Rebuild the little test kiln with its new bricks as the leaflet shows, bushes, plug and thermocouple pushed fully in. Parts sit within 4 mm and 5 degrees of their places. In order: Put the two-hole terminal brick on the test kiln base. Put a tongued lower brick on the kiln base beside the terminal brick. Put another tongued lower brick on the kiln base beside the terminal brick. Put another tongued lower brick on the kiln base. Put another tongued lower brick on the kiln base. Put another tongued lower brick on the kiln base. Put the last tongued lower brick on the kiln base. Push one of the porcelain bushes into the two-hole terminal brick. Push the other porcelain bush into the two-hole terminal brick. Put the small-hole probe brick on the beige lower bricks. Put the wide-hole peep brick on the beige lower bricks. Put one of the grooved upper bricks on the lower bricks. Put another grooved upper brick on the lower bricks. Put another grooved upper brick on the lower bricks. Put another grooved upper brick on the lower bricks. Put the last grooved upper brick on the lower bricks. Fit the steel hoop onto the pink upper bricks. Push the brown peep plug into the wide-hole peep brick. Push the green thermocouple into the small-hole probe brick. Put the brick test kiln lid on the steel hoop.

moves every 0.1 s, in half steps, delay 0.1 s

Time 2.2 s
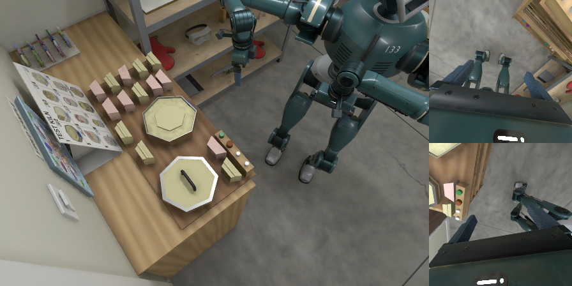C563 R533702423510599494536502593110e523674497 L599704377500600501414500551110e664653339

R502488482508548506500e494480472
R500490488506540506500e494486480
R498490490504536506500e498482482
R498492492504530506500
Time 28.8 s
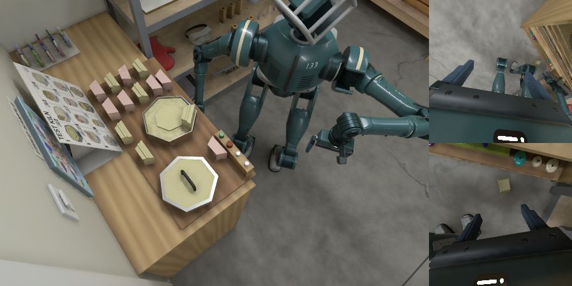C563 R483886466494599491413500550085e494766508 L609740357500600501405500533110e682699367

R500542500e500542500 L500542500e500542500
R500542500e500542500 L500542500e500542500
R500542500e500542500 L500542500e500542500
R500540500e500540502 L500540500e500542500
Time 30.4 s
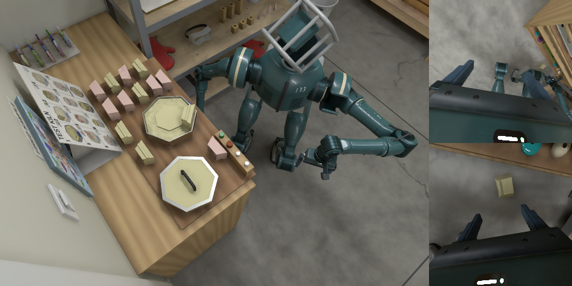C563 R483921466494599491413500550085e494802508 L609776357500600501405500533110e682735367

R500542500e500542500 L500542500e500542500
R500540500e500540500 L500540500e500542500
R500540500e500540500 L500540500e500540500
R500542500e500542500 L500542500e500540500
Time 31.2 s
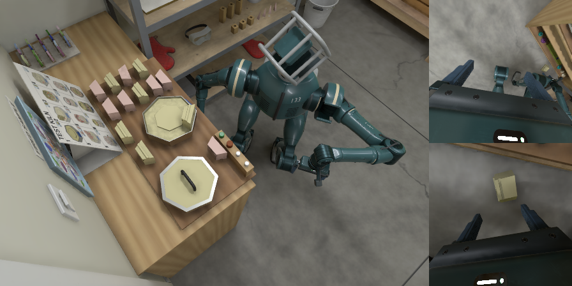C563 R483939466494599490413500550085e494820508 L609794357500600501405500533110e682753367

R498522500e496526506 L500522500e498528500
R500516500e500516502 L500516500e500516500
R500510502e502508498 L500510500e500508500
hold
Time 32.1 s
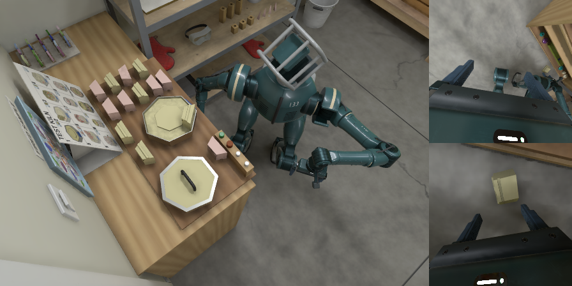C563 R482945466494599490413500550085e494826509 L609799357500600501405500533110e682759367

R478524486
R464538477
R458546473
R464542477
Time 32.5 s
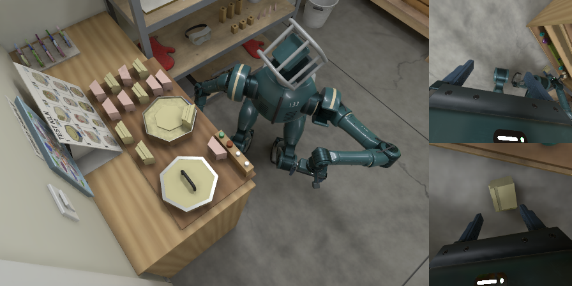C563 R477951462494599490413500550080e493829503 L609799357500600501405500533110e682759367

R478534486500500502500
R488530494
R496532496
R498530498
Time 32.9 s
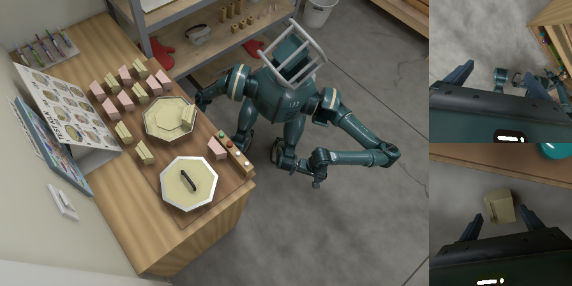C563 R473958460494599490413499550080e494835492 L609799357500600501405500533110e682759367

R500526500
R500514500
hold
hold
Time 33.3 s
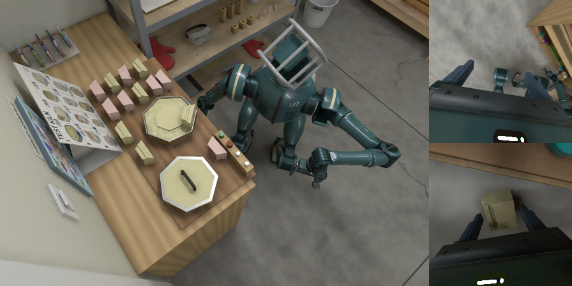C563 R473962460494599490413499550080e497838485 L609799357500600501405500533110e682759367

hold
hold
R500502500500500500466
hold
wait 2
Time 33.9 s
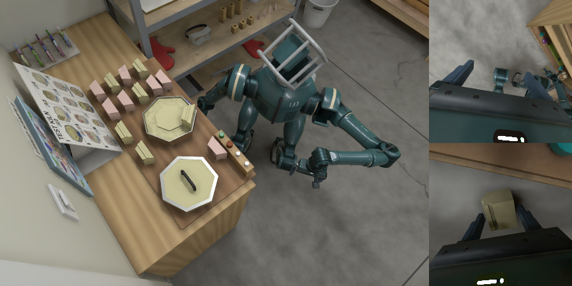C563 R473963460494599490413499550063e497839485 L609799357500600501405500533110e682759367

hold
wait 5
R498500502
hold
hold
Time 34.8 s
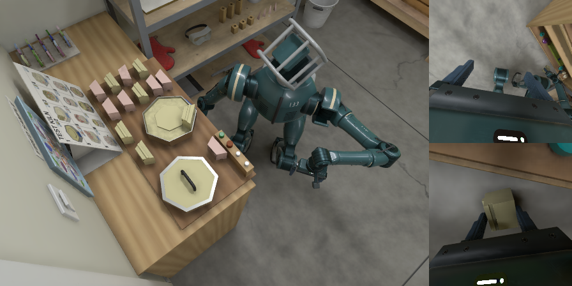C563 R473963460494599490413499550061e497839485 L609799357500600501405500533110e682759367

hold
R498500500500500500511
hold
hold
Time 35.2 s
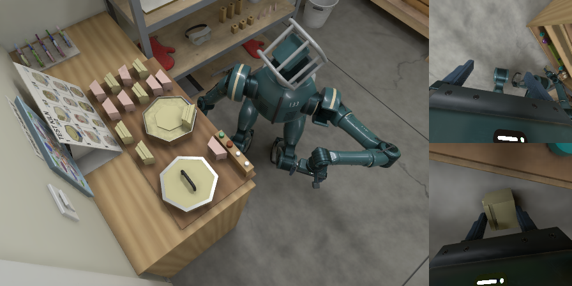C563 R472963460494599490413500550066e497838485 L609799357500600501405500533110e682759367

hold
hold
R500498500
R498496502
R498494502
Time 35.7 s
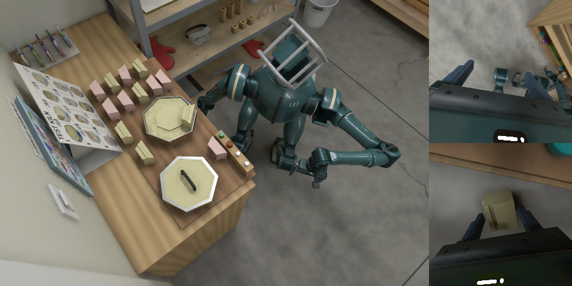C563 R472962460494599490413500550072e497838485 L609799357500600501405500533110e682759367

R498494500
hold
hold
R500500500500500500474
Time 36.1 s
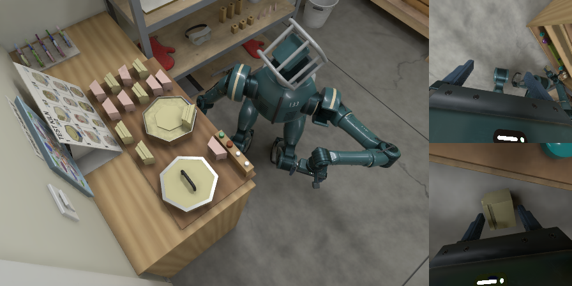C563 R472961460494599490413499550072e496838486 L609799357500600501405500533110e682759367

hold
hold
hold
hold
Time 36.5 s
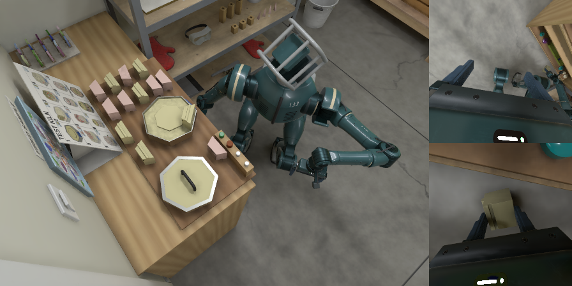C563 R472961460494599490413499550057e496838486 L609799357500600501405500533110e682759367

hold
R500486500
R502470502
R512456512
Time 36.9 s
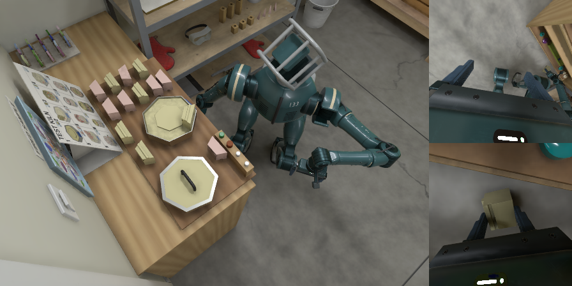C563 R472959460494599490413499550057e495837488 L609799357500600501405500533110e682759367

R526446520
R534438527
R538436529
R532448523
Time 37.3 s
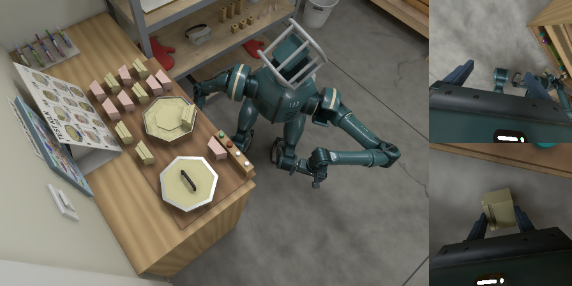C563 R477948465494599491413499550057e491828502 L609799357500600501405500533110e682759367

R522464516
R512484508
hold
hold
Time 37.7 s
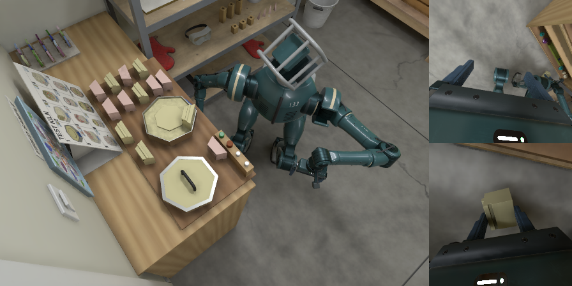C563 R482941468494599490413499550057e491822511 L609799357500600501405500533110e682759367

hold
R500498500
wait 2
R500500500
hold
R500496500 L500496500
R500490500e498490500 L500490500e500490500
